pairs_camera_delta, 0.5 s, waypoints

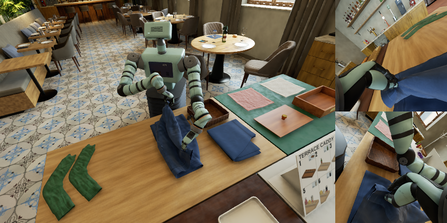R 3 -52 1149, -11 78 61, 98 17 -4, 1, tips 13 34 103, 18 47 105, 3 49 104. L 96 203 914, -11 79 61, 62 -42 66, 0, tips 15 -38 105, 19 -47 107, 5 -38 101. Base. Camera 853, -6 -78 -62

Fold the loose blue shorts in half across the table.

R: position x=-1 y=+0 z=+0 rotation rx=+0.1 ry=+0.0 rz=-0.1 grip=-1 thumb thumb_x=+4 thumb_y=+31 thumb_z=-18 index index_x=-3 index_y=-22 index_z=-12 middle middle_x=+1 middle_y=-11 middle_z=-5 | L: position x=-1 y=+1 z=+0 rotation rx=+0.0 ry=+0.1 rz=-0.1 thumb thumb_x=+4 thumb_y=-36 thumb_z=-24 index index_x=-5 index_y=+31 index_z=-17 middle middle_x=-1 middle_y=+4 middle_z=-3 | base forward=+1 left=-1 turn_left=+0.0
